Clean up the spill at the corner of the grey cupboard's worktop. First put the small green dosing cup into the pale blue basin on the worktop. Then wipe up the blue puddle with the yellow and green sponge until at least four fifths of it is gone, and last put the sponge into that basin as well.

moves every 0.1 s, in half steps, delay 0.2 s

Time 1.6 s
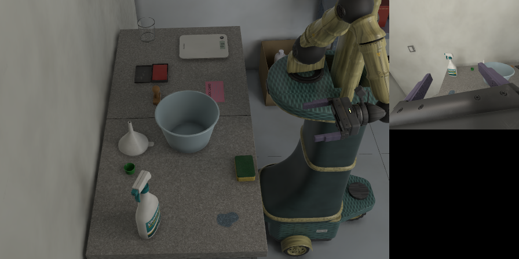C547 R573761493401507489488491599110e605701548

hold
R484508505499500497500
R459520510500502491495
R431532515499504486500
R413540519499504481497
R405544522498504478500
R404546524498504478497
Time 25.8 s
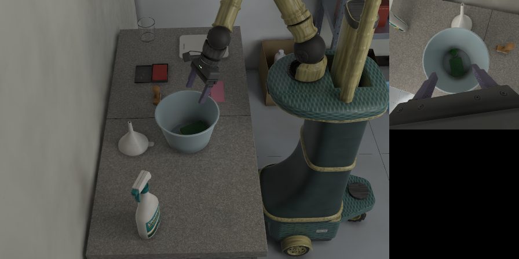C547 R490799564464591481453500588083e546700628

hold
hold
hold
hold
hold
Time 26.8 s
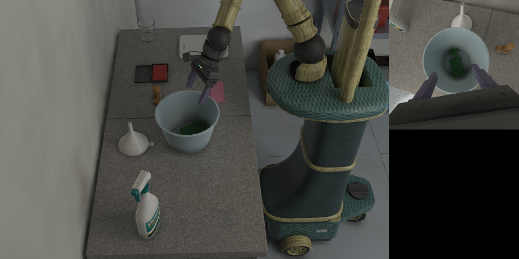C547 R490799564464591481453500588083e546700628

hold
hold
hold
hold
hold
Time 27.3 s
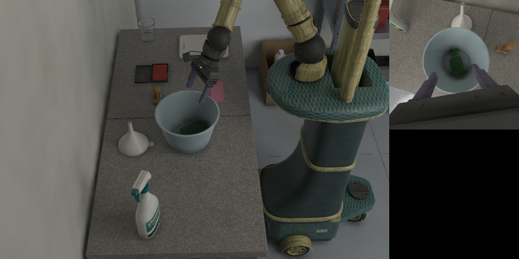C547 R490799564464591481453500588083e546700628

done
